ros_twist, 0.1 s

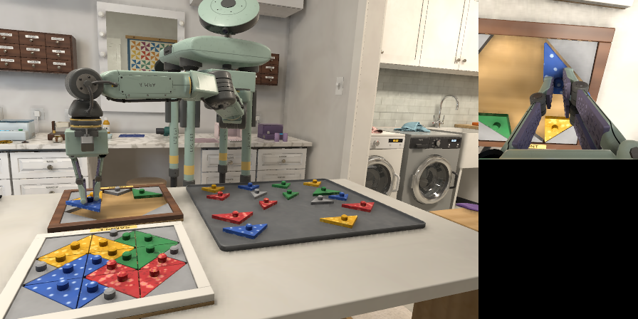R 593 -554 63, 0 0 -100, -5 -100 0, 13. Base. Camera 1373 -589 293, -86 47 -19, 47 88 4

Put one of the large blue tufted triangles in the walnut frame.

twist: {linear: {x: 0.002, y: 0.004, z: -0.066}, angular: {x: 0.00, y: 0.00, z: 0.06}}
gripper: {position: 0.000}
cmd_vel: {linear: {x: 0.000, y: 0.000}, angular: {z: 0.00}}
